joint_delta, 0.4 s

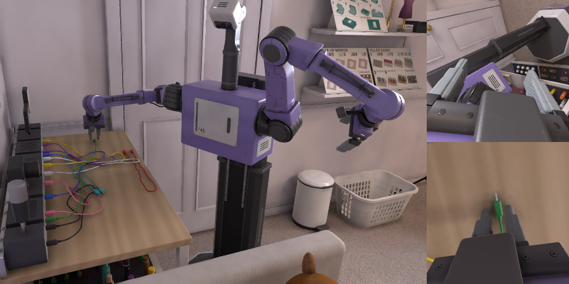R joints 106 135 72 109 -90 -112 135, 145 -704 33, -22 -34 -91, -84 54 0, 25. L joints 157 -6 -90 124 30 -119 63, 34 437 305, -47 -56 -67, 69 24 -69, 94. Torso joints 687. Base. Camera 1177 722 675, -77 -53 -36, -59 81 5

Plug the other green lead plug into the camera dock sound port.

R510503479486475526482500 L500500500500500499500500 B500500500
